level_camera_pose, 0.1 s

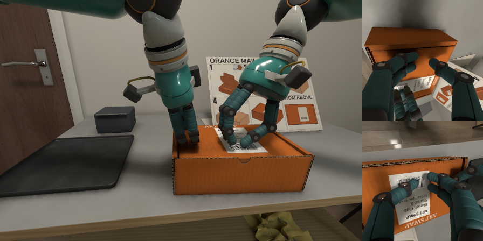R 110 127 273, -37 92 -12, -93 -37 -5, 15, tips 0 -16 145, 12 16 147, -12 16 147. L 12 127 307, 20 90 40, -13 -38 92, 20, tips 0 20 146, 12 -16 145, -12 -19 147. Base. Head 10 19. Camera 228, 0 32 95, 100 0 0
R528532318463592488407463495015t500500500i500500500m500500500 L503532327520590540487462592020t500500500i500500500m500500500 B500500500 E500500

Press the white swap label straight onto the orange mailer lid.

R524533321463592488407462496022t500494502 L503534327520590539487463592036i500471506m500499500
